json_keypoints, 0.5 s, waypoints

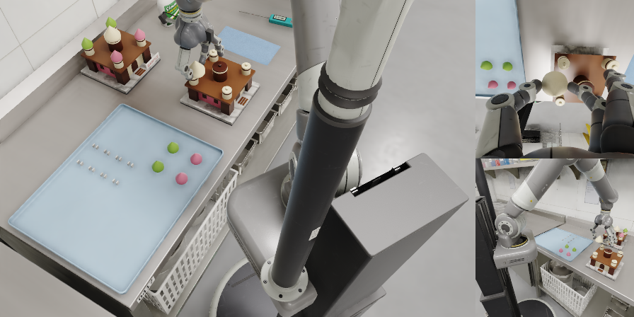R 620 21 187, 0 0 -100, 52 -85 0, 48, tips 0 -36 176, 30 98 175, 0 34 177, -30 94 176. Base. Camera -227 360 1031, 49 -28 -83, -49 -87 1
{"arm": {"points": [620.4, 20.6, 307.0, 602.8, 49.9, 187.2, 638.2, -7.6, 186.9], "thumb": [0.0, -36.4, 175.7], "index": [30.3, 98.0, 175.4], "middle": [0.0, 34.4, 177.3], "ring": [-30.3, 94.3, 176.2]}, "base": [0.0, 0.0, 0.000]}

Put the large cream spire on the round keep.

{"arm": {"points": [636.6, -64.9, 309.7, 622.9, -43.0, 189.6, 650.8, -87.5, 189.8], "thumb": [0.0, -25.4, 173.4], "index": [30.3, 97.7, 175.5], "middle": [0.0, 17.9, 173.4], "ring": [-30.3, 94.2, 176.2]}, "base": [-0.1, 0.0, 0.000]}
